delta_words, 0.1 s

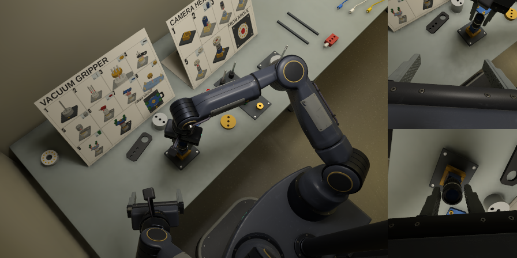R 17 971 391, 0 100 0, -97 0 26, 41. L -55 846 187, -5 74 67, 100 -1 8, 110. Base. Camera 1064, 5 91 42, 100 -6 0

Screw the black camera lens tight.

R away 1 ccw 29 L tipaway 0 B500500500
